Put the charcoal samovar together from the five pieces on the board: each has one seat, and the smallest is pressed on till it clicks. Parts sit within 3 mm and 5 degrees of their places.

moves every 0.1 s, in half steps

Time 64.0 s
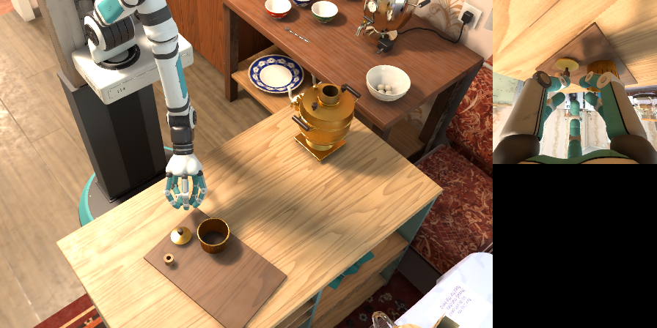C553 R460818450505576435566449445036t500474646i524492646m515521646r485521646l475492646e443673507

R478536458
R496530471500502498500
R504518486
hold
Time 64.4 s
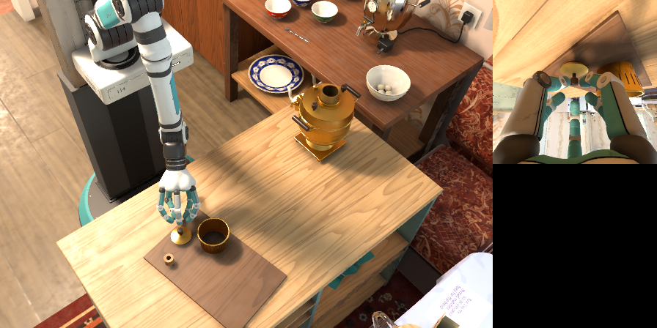C553 R456824443506577436563448443036t500474646i524492646m515521646r485521646l475492646e442678500

R502502498500500502500
hold
hold
R504514490
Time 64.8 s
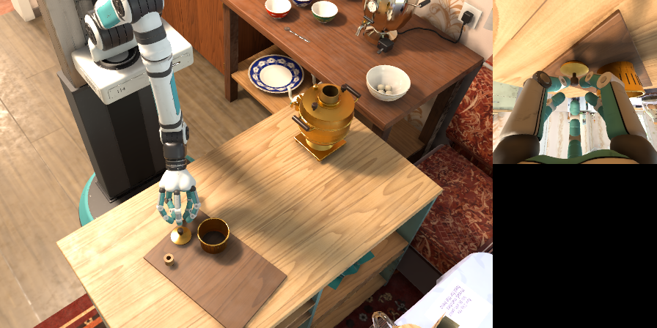C553 R456824443505577436564448443036t500474646i524492646m515521646r485521646l475492646e443678500

R501526480
R502528476
R503524480t500501500i499500500m499499500r501499500l501500500
R505522483t500504500i496501500m498497500r503496500l504501500
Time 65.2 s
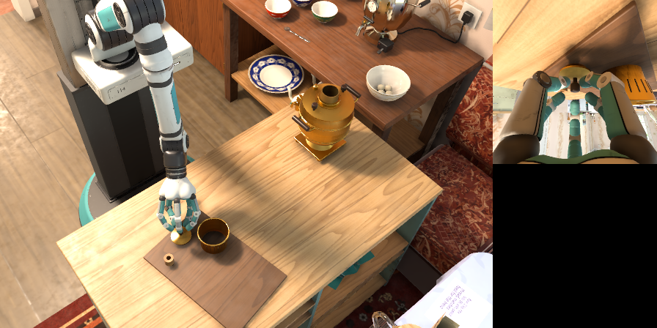C553 R456829439505577436564448443036t500474646i524492646m515521646r485521646l475492646e443683495

R504520484
R504512490t500504500i496501500m497496500r503496500l504501500
Rt500504500i496502500m497496500r503496500l504501500
Rt500504500i496502500r503496500l504501500
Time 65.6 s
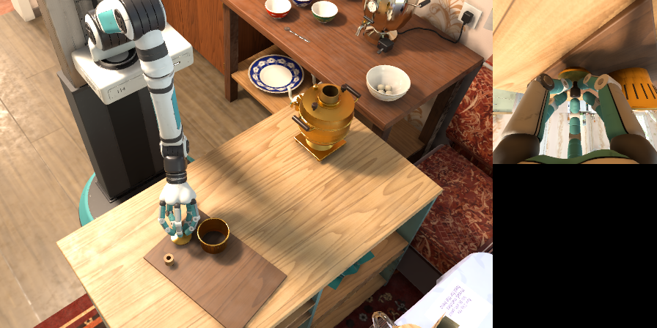C553 R456832437505577436564448443026t500479646i520493646m513517646r488516647l480493646e444685493

Rt500504500i496502500m497496500r503496500l504501500
Rt500504500i496501500m497496500r503496500l504501500
Rt500504500i495501500m497496500r503496500l504501500
Rt500499500i500499500m497496500r500499499l504502500
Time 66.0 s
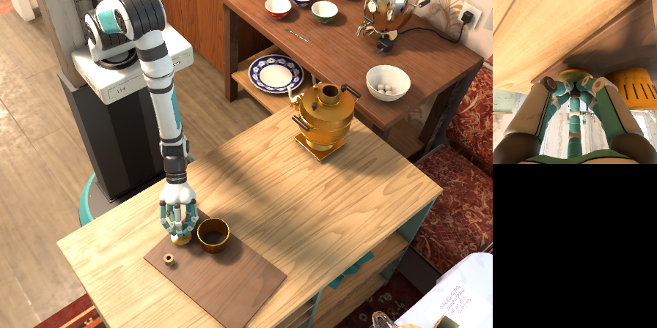C553 R456832437505577436564448443017t500483647i517495647m510513647r490514648l484495646e444685493

Ri501500499m500499500l504502500
Rl505502500
Rt500506497i491503496m495494496r506492496l506502496
Rt500511495i485505493m491488492r510487493l512504492
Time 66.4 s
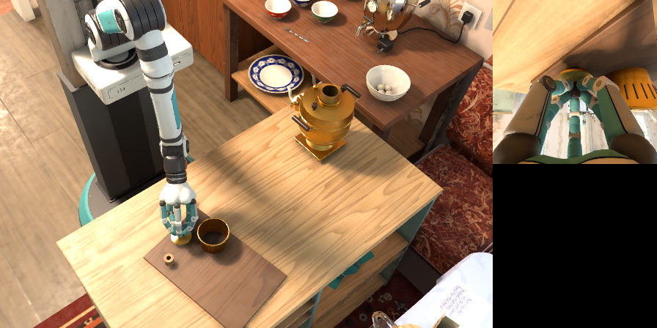C553 R456832437505577436564448443017t500482646i517495646m510513647r490513646l487496647e444685493

Ri484505493m491488492r509487493
hold
Rt500510495i485505492r509488491
Rr510488491l512504492
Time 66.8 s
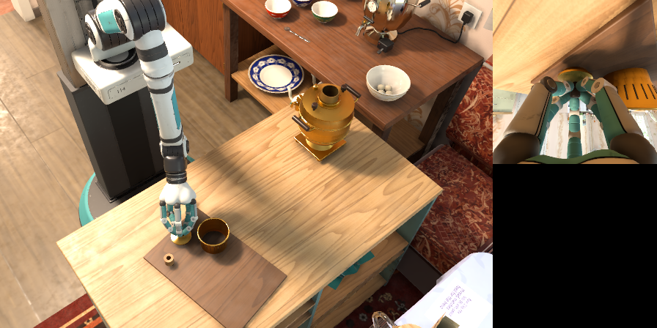C553 R456832437505577436564448443014t500484646i516495647m508512647r491511647l487496646e444685493

Ri485505491m492488492l512505492
Ri484505491
Rr510487491
Rt500511494i484505490m491487491r511487490
R502502498i483505490r511486490
Rl513505492
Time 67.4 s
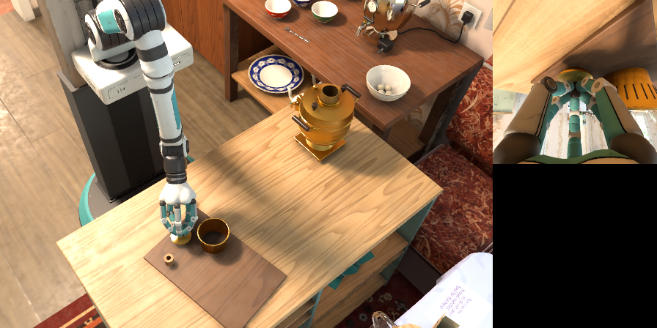C553 R456832437505577436564448443014t500484646i516495647m508511646r491511647l487496646e444685493

hold
Rt500512494i482506489m490487490r512485489
R502494500m490486490
R502478500i481506489r512485488l514506491
R504464501t500513493i481506488r513484488
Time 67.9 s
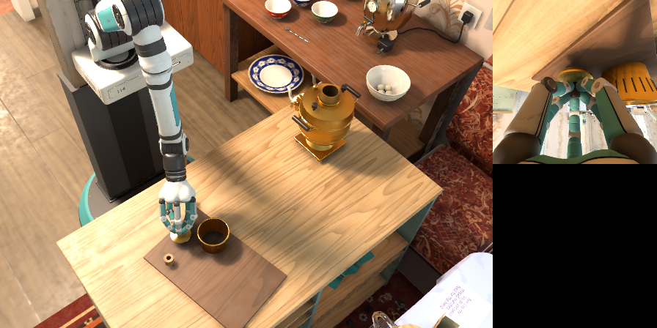C553 R456828437505577436564448443014t500484646i515495647m508511646r491511647l487496646e443683494

R504456499m490485489
R502458498i480506488r513484487
R502470498
R504484499
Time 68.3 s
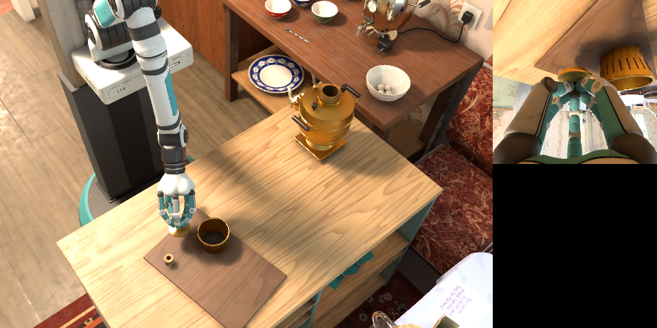C553 R456820437505577436564448443014t500484646i515495647m508511646r491511647l487496646e439676500

R504494499
hold
hold
hold
R527488520500498500500
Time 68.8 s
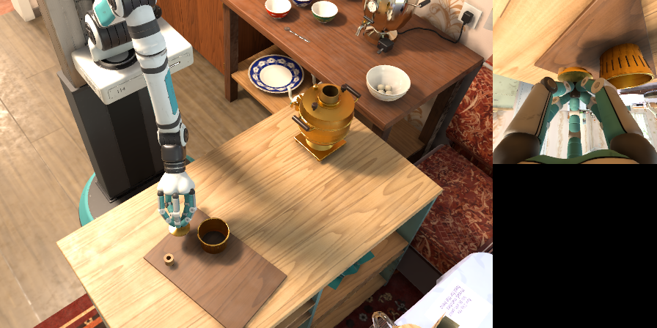C553 R456819437505577436564448443014t500484646i515495647m508511646r491511647l487496646e439675501

R552470541500494500500
R566460555500490500500
R570458557500488500500
R574456560500488502500t499513493i480506487r513483487l513506492
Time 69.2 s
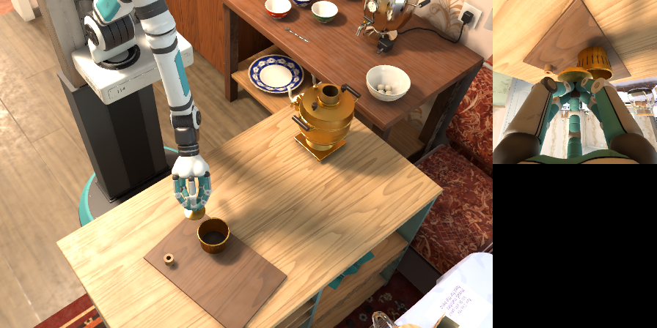C553 R469810448510577437567448447014t500484646i515495647m508511646r491511646l487496646e441668513

R574456558500490502500
R574456560500490500500
R574456560502488500500
R576458560502488500500
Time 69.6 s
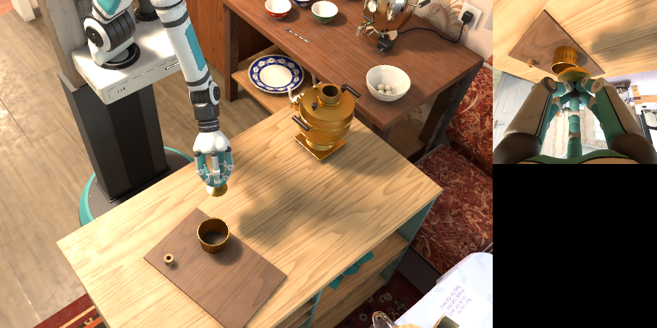C553 R485800462514577437572449453014t500484646i515495646m508511646r491511647l487496646e441662526

R576458558500488500500
R576458558500488500500
R576460560500488500500
R576462560502488500500
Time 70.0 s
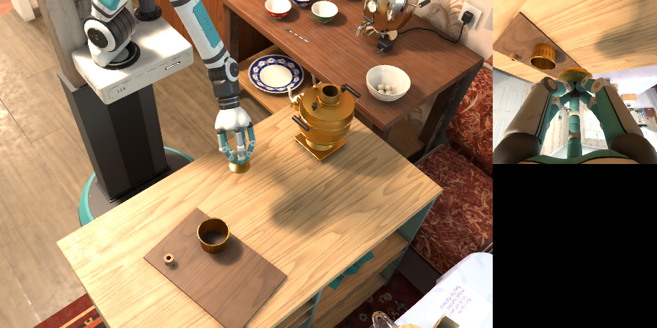C553 R502790476520577439576448460014t500484646i515495646m508511646r491511647l487496646e440659536

R578462561502490500500
R578464561500490500500t499513492m490486490l512506492
R577466563500488498500
R577466563500488498500
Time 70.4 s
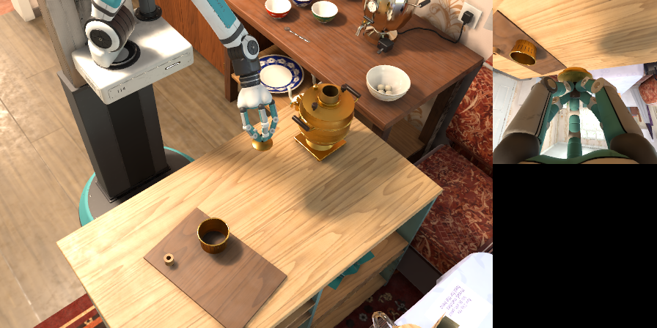C553 R518781490525577441579448466014t500484646i515495646m508511646r491511647l487496646e440658543

R579466563500488500500
R579470563500488500500
R579472563502488500500t499513493i480507487r514483486l512505493
R579472563502488500500
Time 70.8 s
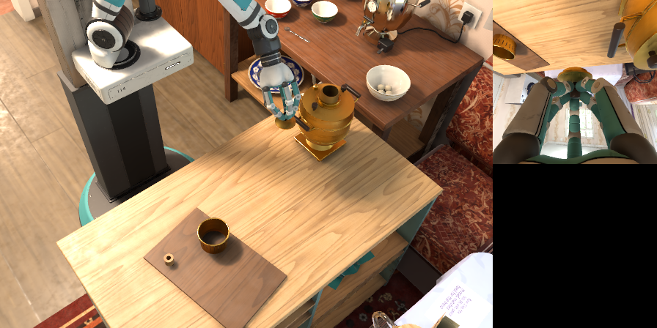C553 R535774504530577443581448473014t500484646i515495646m508511646r491511647l487496646e443659547

R579472563500488500500
R579472565500490500500
R579474565500490500500
R579474563500488500500
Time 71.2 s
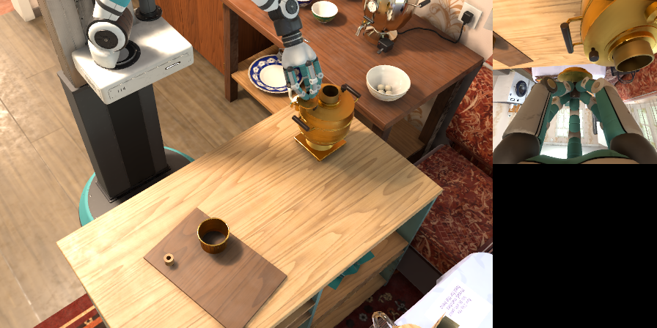C553 R552767519534577446583449480014t500484646i515495646m508511646r491511646l487496646e449662552

R577476563500488500500t499513493i479506487l511506494
R572478558500490500500t499513493
R563486550502490498500t499513493m491486491
R540506530t499514493l511506493
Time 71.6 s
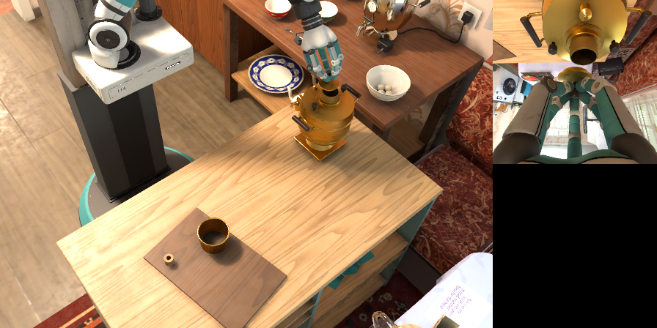C553 R567761532539577449585449486014t500484646i515495646m508511646r491511647l487496646e456667555

R517522511500498500500t499514493
R506518501t499513493r514482486
R504510499t499513492i479507486m491486490l511505493
Rt498513492
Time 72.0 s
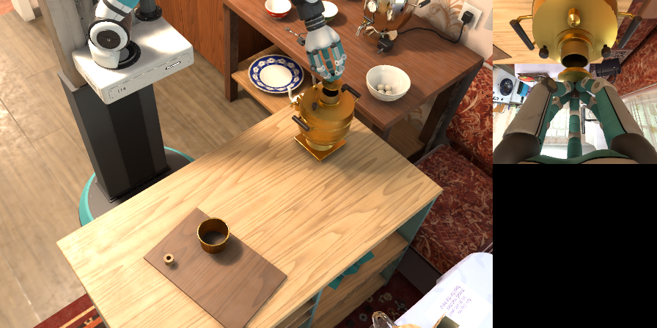C553 R569764533539577450585448487014t500484646i515495646m508511647r491511647l487496646e458668556

Rt498513492
Rt498513492r514482485
Rt498513492
Rt498513492
Rt498513492
R504504499t498513493
Rt498513493
Rt498513493
R504504501t498514493
